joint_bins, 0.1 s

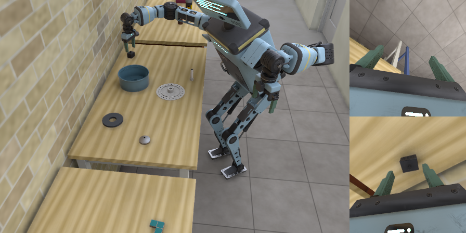R joints 132 59 -105 66 -83 89 -121, 573 -520 66, -1 -1 -100, 79 61 -2, 68. L joints 66 125 -24 106 122 -97 0, 287 557 256, 0 0 -100, 0 100 0, 110. Torso joints 364. Base. Camera 1069 1379 1081, -31 -70 -65, -91 40 0

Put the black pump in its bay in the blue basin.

124 128 128 129 128 124 129 158 128 128 128 128 128 128 128 255 128 128 128 128
